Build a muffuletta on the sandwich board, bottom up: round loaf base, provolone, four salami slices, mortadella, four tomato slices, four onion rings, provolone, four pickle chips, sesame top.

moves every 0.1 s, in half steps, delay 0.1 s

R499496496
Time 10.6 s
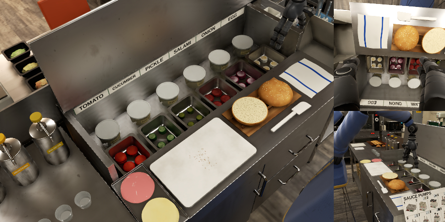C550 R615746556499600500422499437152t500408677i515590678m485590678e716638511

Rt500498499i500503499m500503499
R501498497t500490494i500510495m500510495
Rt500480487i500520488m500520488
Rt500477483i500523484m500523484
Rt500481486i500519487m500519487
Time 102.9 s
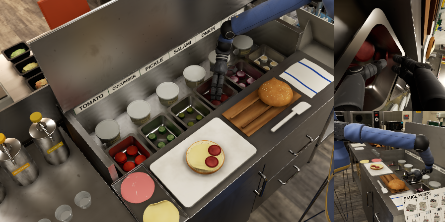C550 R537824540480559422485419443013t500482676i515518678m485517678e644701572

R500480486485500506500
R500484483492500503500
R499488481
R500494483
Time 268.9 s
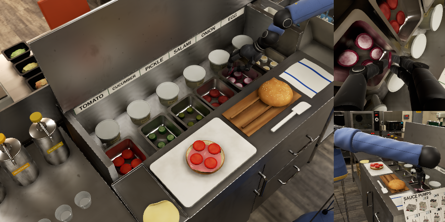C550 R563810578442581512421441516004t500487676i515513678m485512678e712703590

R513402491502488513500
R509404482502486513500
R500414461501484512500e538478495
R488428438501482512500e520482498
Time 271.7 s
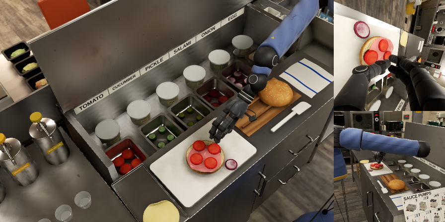C550 R528781446441561448454421460000t500492676i515507678m485507678e647711576

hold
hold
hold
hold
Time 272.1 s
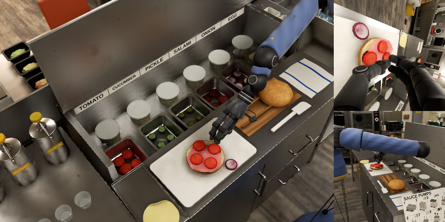C550 R528781446441561448454421460000t500492676i515507678m485507678e647711575

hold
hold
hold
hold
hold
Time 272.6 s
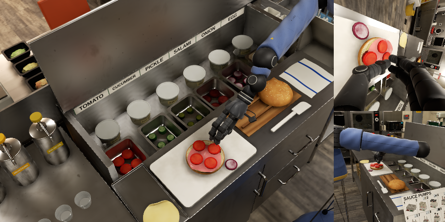C550 R528781446441561448454421460000t500492676i515507678m485507678e647711575

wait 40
Rt500492503i500509503m500508503
Rt500471510i500527508m500522507
Rt500442508i500553507m500550507
Rt500433498i500571497m500573497
Rt500455495i500554493m500558494
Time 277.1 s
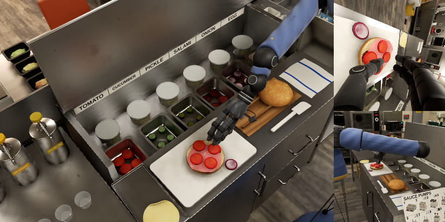C550 R528781446441561448454421460048t500462686i515535686m485531685e647711575

Rt500474493i500531492
Rt500489496i500512496m500513496
Rt500491496
Rt500498498i500498500m500499499
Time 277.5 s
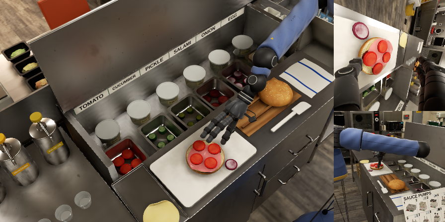C550 R528781446441561448454421460152t500414679i515588679m485588679e647711575

R502498496503494498500t500508499i500489500m500489500
R501496494504486495500t500511499i500489499m500489499
R501496494507478493500t500510499i500490499m500490499
R503496493510472490500t500507499i500490499m500490499
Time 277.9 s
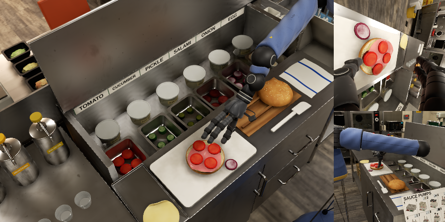C550 R528781446444563446455422456138t500419677i515579679m485580679e645709575

R501494494512470489500t500506500i500488500m500489500
R503494493512468489500t500506500i500488500m500488500e457450484
R503494493513466491500t500507500i500488500m500488500
R501494494516466491500t500507500i500488500m500488500
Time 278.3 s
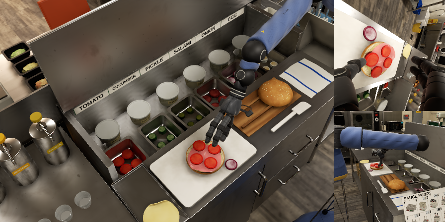C550 R529781445461570441462429441116t500428677i515566678m485567678e637700572

R503496493516468491500t500508500i500488500m500488500
R502496492516468491500t500508500i500488500m500488500
R502494492515468494500t500509500i500488494m500488495e446444464
R502492492515466494500t500509500i500488489m500488490
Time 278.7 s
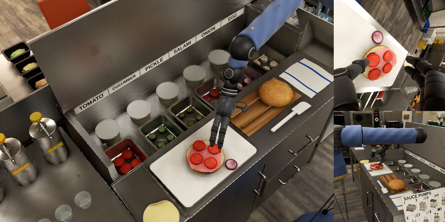C550 R530781444480579442475438426092t500437677i515551678m485552678e627690566

R504494492517466496500t500510500i500494493m500493493
R504496492517468496500t500510499i500496492m500496492
R504496492518468497500t500511492i500497494m500496493
R503494491518468497500t500512487
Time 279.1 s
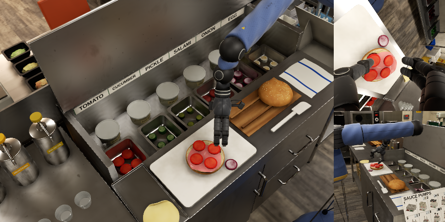C550 R531780443496585448493448415068t500449677i515539668m485539669e615678557

R503496491517468500500t500508494i500499500m500499500
R503496491517466500500t500502502i500497499m500497499
R505496489518466502500t500499500i500500499m500500499e454448444
R505494489517468503500t500502494i500501500m500501500e459446444
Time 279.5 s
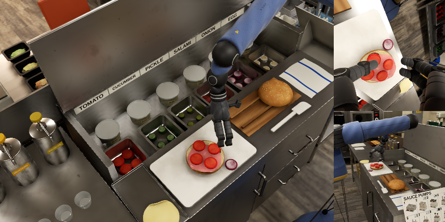C550 R532780442507591459516459410053t500460668i515536664m485536664e605667546

R504494492515468504500t500502497i500499500m500500499
R504498492515466504500t500500498i500501500m500501500
R505500489513466505500t500500497
R505500489511466505500i500501500
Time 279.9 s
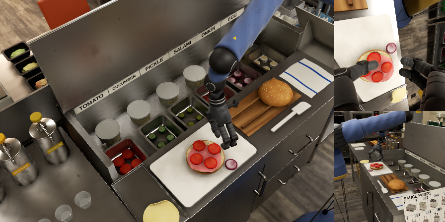C550 R533779441512595472539469413052t500462665i515536663m485536663e598657535

R506502491508466504500t500500498
R506506491507464503500
R506508491507464503500e478478457
R506506491504464502500e482476459
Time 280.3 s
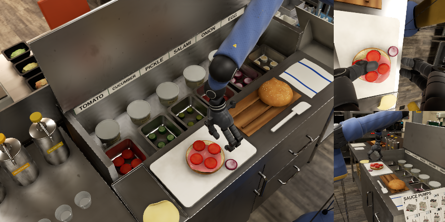C550 R534781440515597482562476425052t500462662i515537663m485536663e593651525

R508506490502464503500e484480463
R506506491503464505500
R507508493503466505500
R506506491502466503500
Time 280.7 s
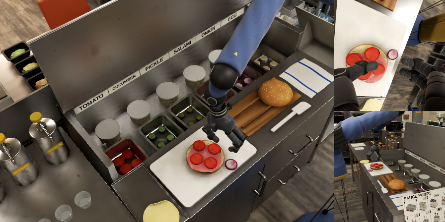C550 R535783438516598489581480445052t500462662i515537663m485536663e590645517

R506506491502464503500
R506508491502464503500
R506508491502464503500
R506506491503464505500e490482468
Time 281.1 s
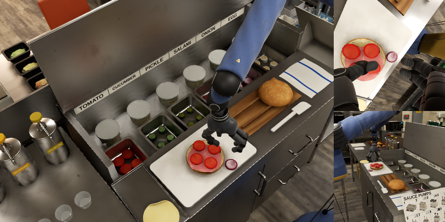C550 R537785437516599494593483468052t500462662i515537663m485536663e588642511

R507506493502464506500e492482471
R508506490501464504500e493486476
R508508490501466504500e494490477
R505508494501466504500e495490479
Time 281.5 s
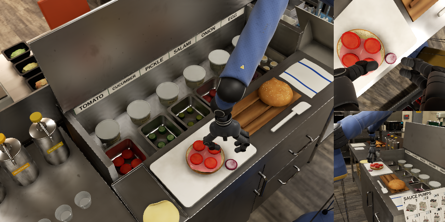C550 R538787436513599499599487495052t500462662i515537663m485536663e587638505

R507508493501464504500e496490483
R509506492499464506500e497490485
R507508493498464504500
R507506493498464504500
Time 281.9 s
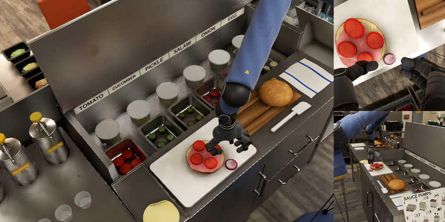C550 R539789435509600502597490522052t500462662i515537663m485536663e586635500

R507506493498464504500
R507506493499464506500
R507508493498466504500
R507508493498466504500
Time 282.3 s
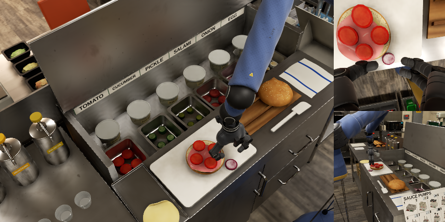C550 R540791434505600503588494548052t500462662i515537663m485536663e586633498

R505504494499478503500
hold
hold
hold
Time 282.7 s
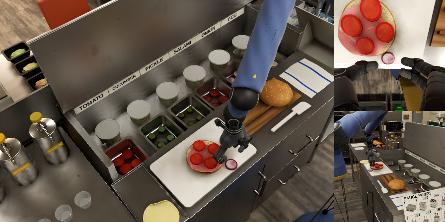C550 R541792433503600503579496561052t500462662i515537663m485536663e586632497

hold
hold
R501500497
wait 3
R504502495498484501500e499514513
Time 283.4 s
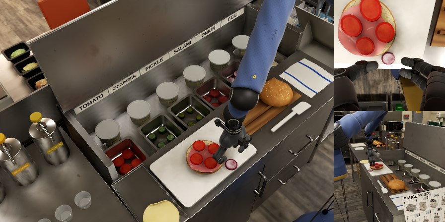C550 R541792433503600503579496561052t500462662i515537663m485536663e586632497

R505506494497470502500e499524523
R507508493497466502500e499520520
R505506494497468502500
R507504495498476501500
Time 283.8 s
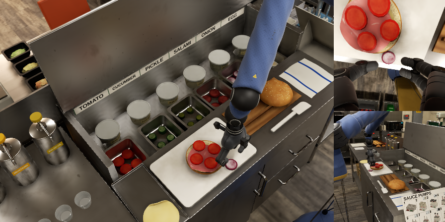C550 R542794432501600501567498574052t500462662i515537663m485536663e586635500

R505502497499484503500
hold
R501498497500498500500
hold
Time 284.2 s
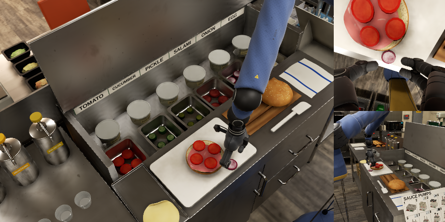C550 R543795432500600500557500582052t500462662i515537663m485536663e586634500

hold
R498516497t500499501i500501501m500501501
R497534495t500498503i500502503m500502503
R497544492
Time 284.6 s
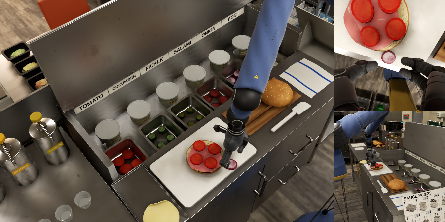C550 R542796432500600500557500582053t500461662i515537664m485537663e585635500

R499544491e483554507
R498534494e488556518
R501526497e493548522
R503520498
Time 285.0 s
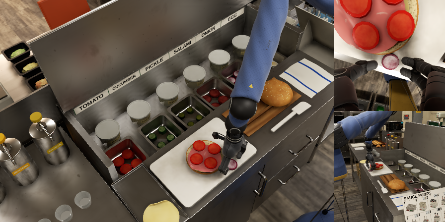C550 R541805431500600500557500582056t500460665i515539666m485539666e582645501

R502518496
R501512497
R501506497
hold
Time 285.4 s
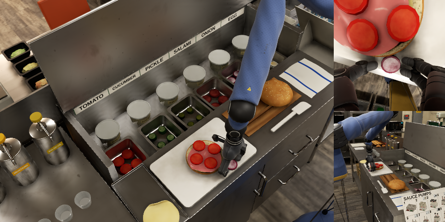C550 R542809431500600500557500582056t500461664i515539666m485538666e581650502

hold
R502508499t500505495i500495494m500495494
R502510499
Ri500495495m500496495
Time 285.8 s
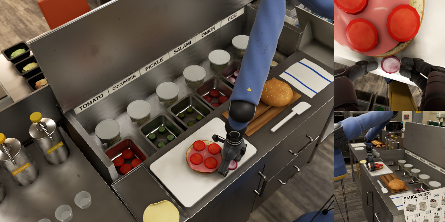C550 R542810431500600500557500582050t500463661i515535663m485535663e581650502

Ri500496499m500496499
Ri500495500m500495500
Rt500501500i500495500m500495500
Rt500498502i500495500m500501500
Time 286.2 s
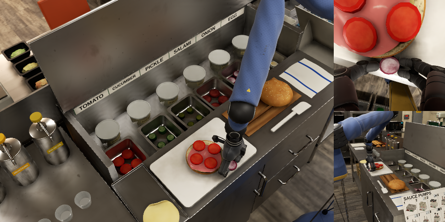C550 R542810431500600500557500582043t500465659i515530660m485530660e581651502

Rt500499501i500500499m500499500
Rt500502500i500499499m500498499
R501498497t500503499m500497499
R501492497i500498500
R501486497
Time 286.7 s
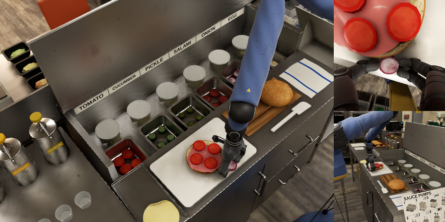C550 R542810431500600500557500582042t500465659i515529660m485529660e581651502

R501482497t500502499i500498499
R501480497
R501480497i500498499m500498500
R502480499
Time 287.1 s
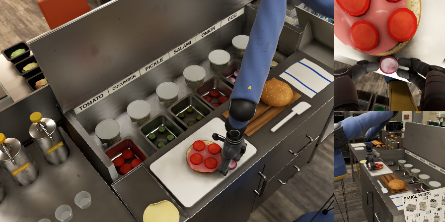C550 R541807431500600500557500582040t500466659i515528660m485529660e582648502

R502476499
R502474499m500498499
R501482497
hold
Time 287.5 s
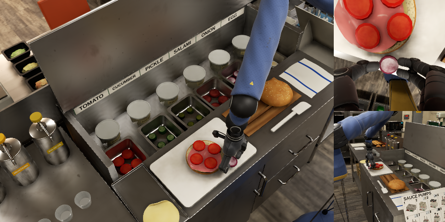C550 R542802431500600500557500582040t500466659i515528660m485528660e583645503

hold
hold
R501480497
R498462497
R482458498
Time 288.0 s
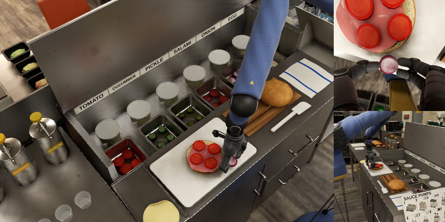C550 R542800431500600500557500582040t500466659i515528660m485528660e584644503

R463468499e501482487
R444482497
R439496496
R437500497
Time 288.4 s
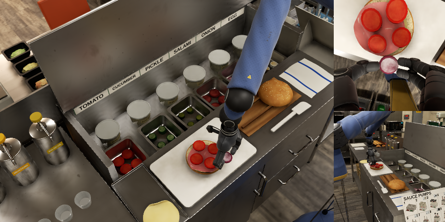C550 R534794431500600500557500582040t500466659i515528660m485528660e584639501

R442502497
R457510498
R476516497e488536501
R491518497e491544516
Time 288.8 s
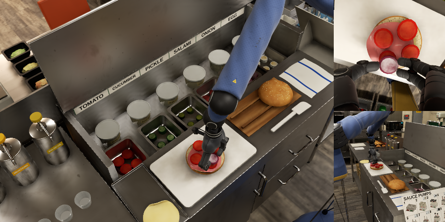C550 R522795430501600500557499582040t500466659i515528660m485528660e581643496

R500518500e494540516
R502512499
hold
R501496497
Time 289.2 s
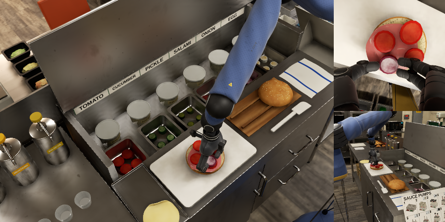C550 R521799430500600500557500582040t500466659i515528660m485528660e580650498

hold
Rt500501499
Rt500501500i500499500m500499500
Rt500499501i500501500m500501500
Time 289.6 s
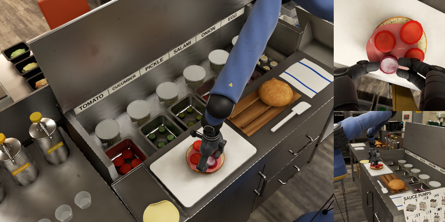C550 R520799430500600500557500582040t500465659i515528660m485528660e580650498

Rt500498504i500503500m500503500
Rt500497505i500504500m500504500
Rt500494509i500510507m500510507
Rt500496504
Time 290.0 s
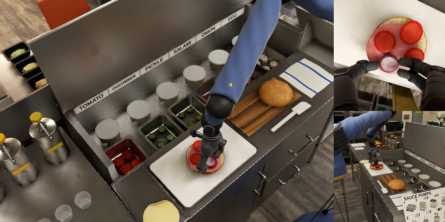C550 R520799430500600500557500582046t500463663i515531660m485531660e580650498

Rt500496503i500507507m500507507
Rt500496501m500503503
Rt500499500
Rt500499500
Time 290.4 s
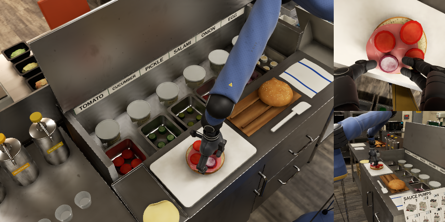C550 R520799430500600500557500582061t500457668i515540668m485540668e580650498

Rt500502498
Rt500501499
hold
hold
R502492499
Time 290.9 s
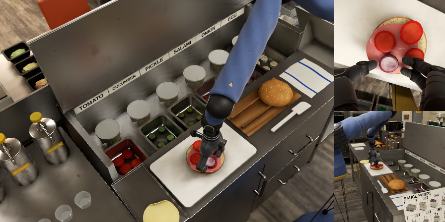C550 R520799430500600500557500582059t500458667i515540668m485540668e580650498

R502486499
R501476497
R501464497
R501454497
